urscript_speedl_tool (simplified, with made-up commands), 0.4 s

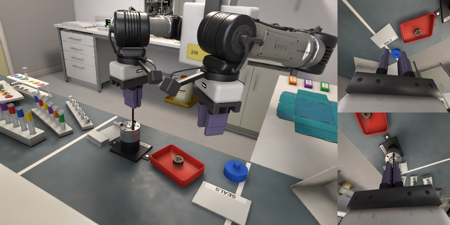R -77 243 523, 1 100 0, -68 0 -73, 3. L 100 225 393, 0 100 0, -28 0 96, 24. Base. Camera 414, 3 46 89, 100 -6 0

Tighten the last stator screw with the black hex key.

right: speedl(in_tool([0.000, 0.000, 0.001, 0.00, -0.01, -1.95]), a=5)
right: rq_move(255)
left: speedl(in_tool([0.000, 0.000, 0.000, 0.00, 0.00, 0.00]), a=5)
left: rq_move(190)
set_base([0.000, 0.000, 0.000])
